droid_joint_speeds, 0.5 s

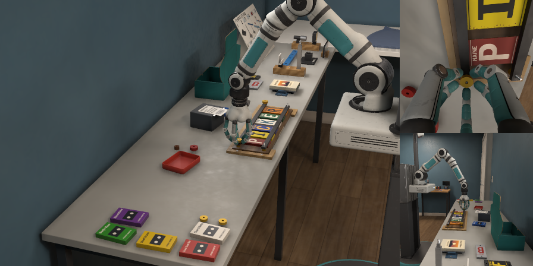R joints 9 42 108 0 30 -131, 558 -77 55, 0 0 -100, -53 85 0, 33, tips 0 -24 147, 23 -7 146, 14 20 147, -14 20 147, -23 -8 146. Torso joints 733. Base. Camera -37 2014 1078, 31 -85 -42, -94 -34 -1

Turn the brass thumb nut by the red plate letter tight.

[-0.01, 0.00, 0.00, -0.03, 0.00, -0.18, 0.95, 0.000, 0.006, 0.000, -0.016, 0.005, 0.000, -0.006, -0.009, 0.000, 0.008, -0.011, 0.000, 0.014, 0.004, 0.000, 0.000, 0.000, 0.000, 0.000]
